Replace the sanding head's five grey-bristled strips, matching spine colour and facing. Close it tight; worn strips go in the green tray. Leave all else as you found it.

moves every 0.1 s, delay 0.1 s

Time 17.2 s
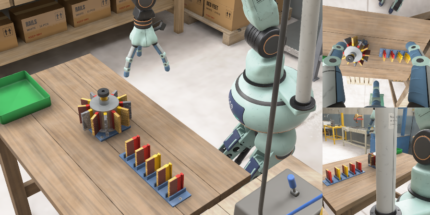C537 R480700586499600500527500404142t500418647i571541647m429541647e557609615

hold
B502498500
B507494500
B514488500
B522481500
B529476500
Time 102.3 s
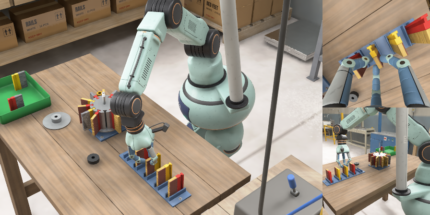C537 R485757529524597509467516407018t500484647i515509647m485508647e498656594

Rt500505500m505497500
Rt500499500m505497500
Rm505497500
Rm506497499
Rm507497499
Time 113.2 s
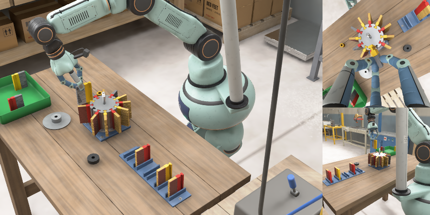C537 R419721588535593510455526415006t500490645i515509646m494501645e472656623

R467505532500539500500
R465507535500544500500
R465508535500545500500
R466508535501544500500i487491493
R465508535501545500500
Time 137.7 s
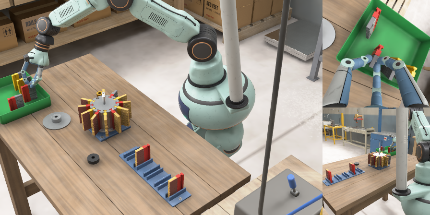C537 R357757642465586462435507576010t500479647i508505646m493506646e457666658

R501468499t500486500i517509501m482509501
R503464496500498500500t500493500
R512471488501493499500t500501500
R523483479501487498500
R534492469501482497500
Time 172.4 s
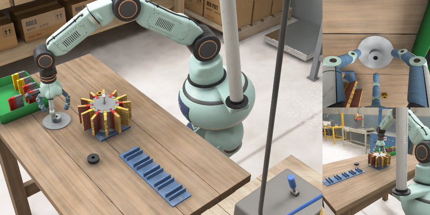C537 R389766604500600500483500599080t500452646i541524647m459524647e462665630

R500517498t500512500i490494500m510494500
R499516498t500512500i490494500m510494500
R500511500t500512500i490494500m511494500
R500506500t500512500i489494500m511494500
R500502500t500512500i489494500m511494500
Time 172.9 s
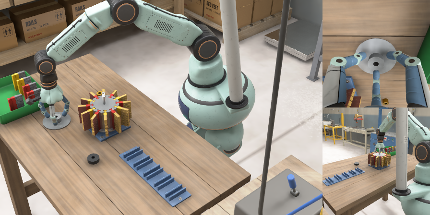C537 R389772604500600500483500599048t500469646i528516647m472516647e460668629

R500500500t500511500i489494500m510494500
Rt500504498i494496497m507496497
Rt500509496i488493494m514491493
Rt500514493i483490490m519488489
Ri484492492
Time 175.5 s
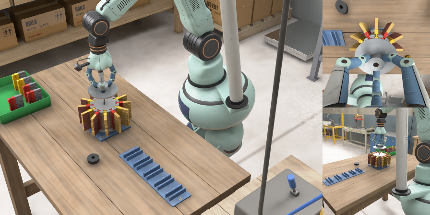C537 R440730597500600500483500599033t500476645i521512645m477513646e504630640

hold
R500501500
R499502501
R499502501
R500502500
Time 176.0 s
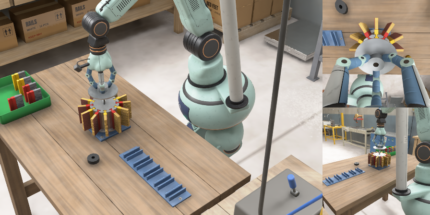C537 R440731597500600500483500599033t500476645i521512645m477513646e504630640

R500502500
R500503500
R500504500
R500505500i478490488m524483485
R500504500
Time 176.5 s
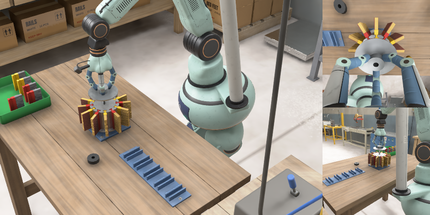C537 R440733597500600500483500599033t500476645i521512645m477513646e503630640

hold
hold
hold
R500508500
R500517500
R500521501
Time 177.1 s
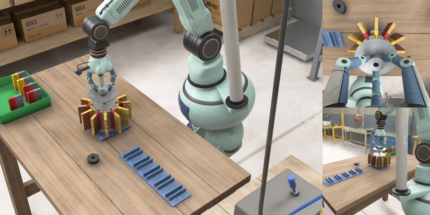C537 R440736597500600500483500599033t500476645i521512645m477512646e501631639

R500521501
R501517500
R500512500
R500506500
hold
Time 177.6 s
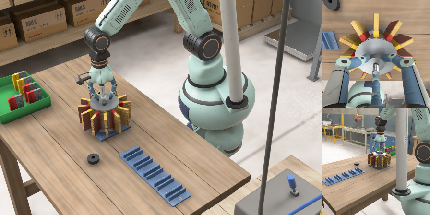C537 R440745597500600500483500599033t500476645i521512645m477512646e498633637

hold
Rt500510496i489494495m513491494
Rt500501500i499500500m501500500
R500498500t500498500i502501500m498501500
R500496500t500496500i503502500m497502500
R500489500t500489500i509505500m491505500
R500481501t500484501i514508501m487508500
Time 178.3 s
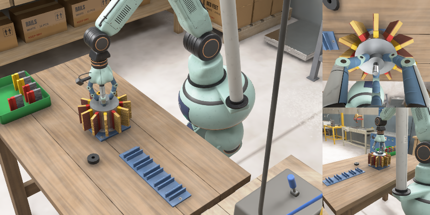C537 R440744597500600500483500599040t500472646i523513645m474514646e499632637

R499473506t500488501i512507501m490506500
R496468514m495503500
R493478526m499501500
R490491538
R488506547
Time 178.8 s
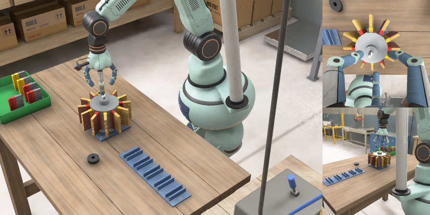C537 R438731605500600499483501599067t500458647i536521646m464521647e505629643

R487516553
R487520555
R488522553
R488526550
R490530544
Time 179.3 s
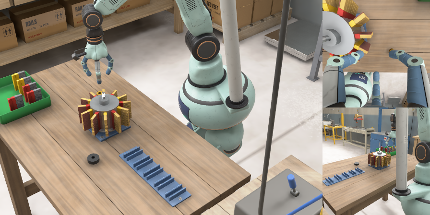C537 R431741633500600499483501599068t500458647i536521646m464521647e500631647

R492535534
R494538525
R496540518
R498538511
R499531505
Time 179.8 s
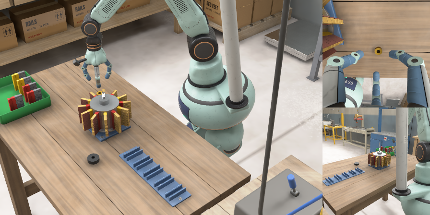C537 R427760649501600500483501599068t500458647i536521646m464521647e486637649

R500522502
R501512501
R500504500
hold
hold
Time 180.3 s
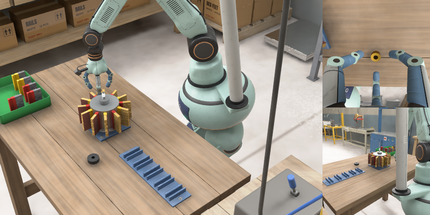C537 R427768649500600500483500599068t500458647i536521646m464521647e482640649

R500507499t500506500i495497500m505497500
R500514498t500512500i490494500m510494500
R499515499t500512500i490494500m511494500
R499510500t500513500i490494500m511494500
R500505500t500513500i490494500m511494500
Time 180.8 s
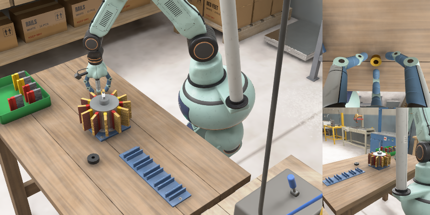C537 R426774649500600500483500599043t500471647i526515647m474515647e479643649

Rt500513500i490494500m511494500
R500500500t500506500i489494500m510494500
Rt500503500i495497500m502499500
Rt500504498i497499498m504497498
Rt500509496i491495495m510494494
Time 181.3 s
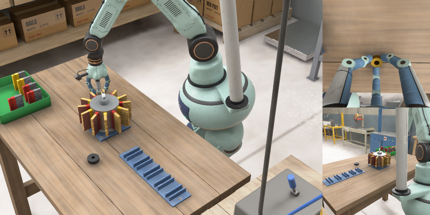C537 R426774649500600500483500599024t500481647i518510647m482510648e479643649

Rt500512495i489494494m513492493
Rt500510495
R500498500t500510496i489493494
R500489500
R500479499t500509496
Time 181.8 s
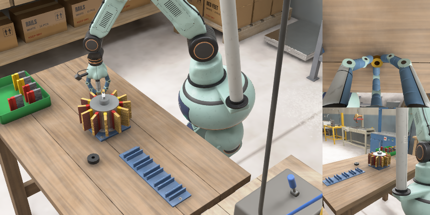C537 R426772649500600500483500599022t500483647i518510646m483510647e480642649

R501467495
R502459489
R505456478t500510495i488493494m513492493
R508458468t500512494i487493493m514491492
R510463457t500513494i485492492m516490491
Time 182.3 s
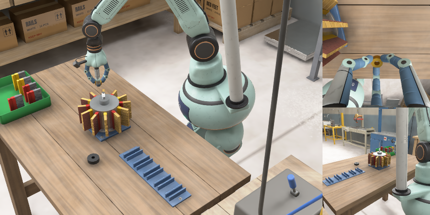C537 R429751640500600500483500599022t500483646i517510646m483510647e494633647

R512466449i484491492m517490491
R513469446
R513469445
R513470445
R512473448
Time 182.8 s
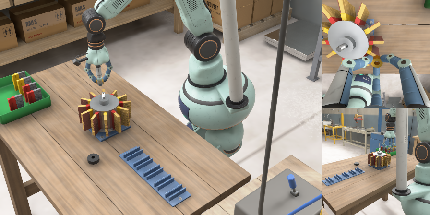C537 R436734612499600501483499599021t500483646i517510646m483510647e505629644

R510481458
R507490468
R504503480
R502512490
R501510497
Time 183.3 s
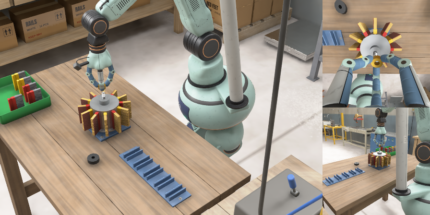C537 R440731597500600500483500599021t500483646i517510646m483510647e504630640

hold
hold
R500500500
hold
R500502499
R501503499
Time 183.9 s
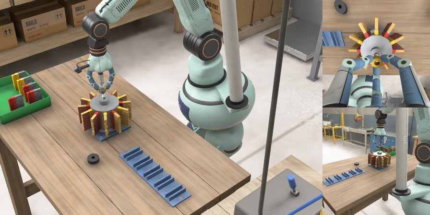C537 R440732597500600500483500599021t500483646i517510646m483510647e503630640

hold
R500501500
R500503500
R500505500
R500505500
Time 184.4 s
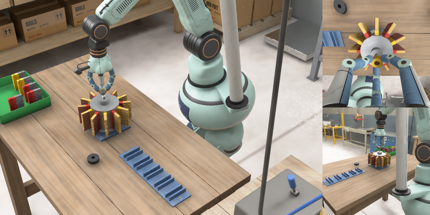C537 R440734596500600500483500599021t500483646i517510646m483510646e503631639

R500500500
hold
hold
hold
hold
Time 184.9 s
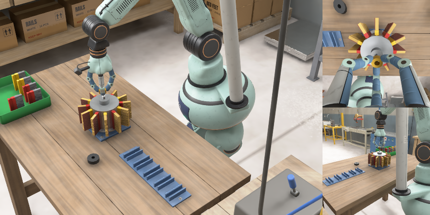C537 R440734596500600500483500599021t500483646i517510646m483510646e503631639

hold
R501497500
R501495500
R500496500
hold
hold
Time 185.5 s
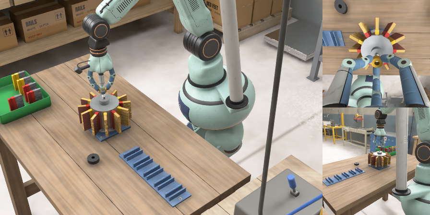C537 R440732596500600500483500599021t500483646i517510646m483510646e503630640

hold
R500501500
R499502500
R499504500
R500505500
R501505500
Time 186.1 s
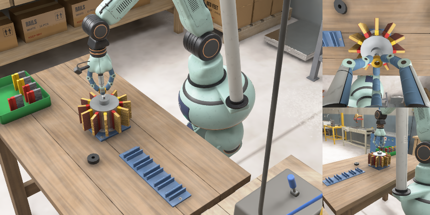C537 R440734596500600500483500599021t500483646i517510646m483510646e503631639

R501505500
R500500500
R500499500
hold
hold
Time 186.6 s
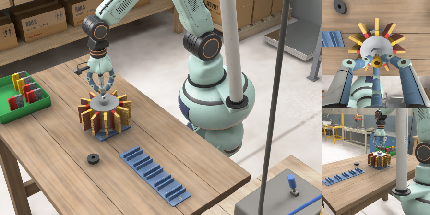C537 R440734596500600500483500599021t500483646i518510646m484510646e503631639

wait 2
Rt500509496i489493494m511492494
R501501500
R501502500
Ri487493494
Rt500511495i486492493m513491493
R500502500t500512494i484491491m514490492
R500501500t500513494i483491491m515490492
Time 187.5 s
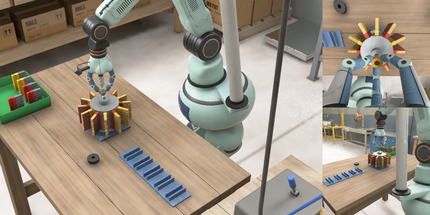C537 R440734596500600500483500599022t500483646i518510646m484510646e503631639

R501500500
hold
R499499499
R498499500
R499500501
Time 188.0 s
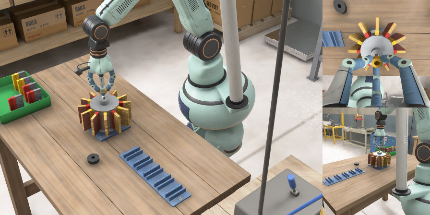C537 R440733596500600500483500599021t500483646i517510646m483510646e503631639

R500501501
R500502500
hold
R500502500
hold
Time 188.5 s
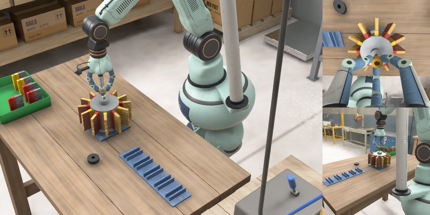C537 R440734596500600500483500599021t500483646i517510646m483510646e503631639

R501501501
R502500501
hold
R501499499t500511495i487491493m514491493
R501499498
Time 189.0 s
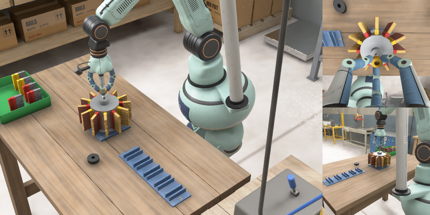C537 R440734597500600500483500599022t500483646i517510646m483510646e503630640

R501501499
R500502500
R500502500t500509496i489493495m511493494
R500502500
R500502500
